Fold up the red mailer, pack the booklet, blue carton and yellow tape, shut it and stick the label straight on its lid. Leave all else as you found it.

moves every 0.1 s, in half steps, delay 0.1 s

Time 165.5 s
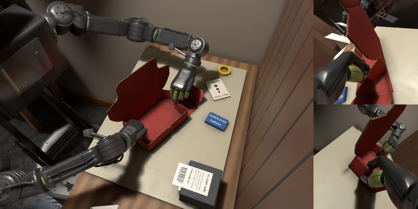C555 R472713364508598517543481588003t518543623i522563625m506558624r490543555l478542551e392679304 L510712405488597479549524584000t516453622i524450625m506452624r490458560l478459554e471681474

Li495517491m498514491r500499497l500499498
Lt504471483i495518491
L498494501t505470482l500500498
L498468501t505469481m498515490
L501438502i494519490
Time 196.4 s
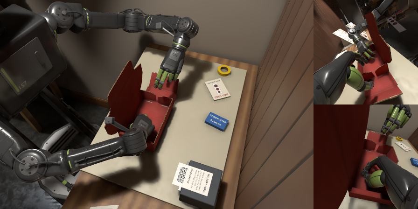C555 R470718375467592522548496587000t513552617i523553623m509579621r490544555l478542549e406676320 L496696416471594481529527592060t515490624i524416626m507416625r490460566l479461559e465680488

Rr500499503l501499503
Rt501505498i499496498m497508504r500498504l501498504
R496526499t502518492i498488495m497502503 L500500500500498500500t500501500
R496524499t504529485i497483492m497495503l500500501 L500500506491496498500t500502500i500498499m500498500e488496524
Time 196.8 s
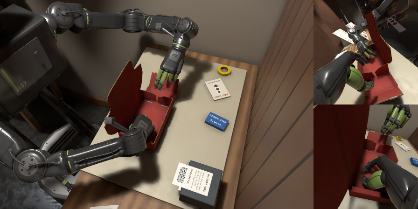C555 R470718375467592522548496587011t516543621i523557625m509580621r490542558l478541553e406676320 L496696415470594481529527592060t515491624i524416626m507416625r490460566l479461559e465680488

Rm497495503r499501499l500501499 L501500518480490495500
Rt504517490m497497503r500501498l500501498 L501502527472486495500
Rt504507496i497492496m498500503r500501498 L499502521476490496500
Rt504501500i498495498m498503504
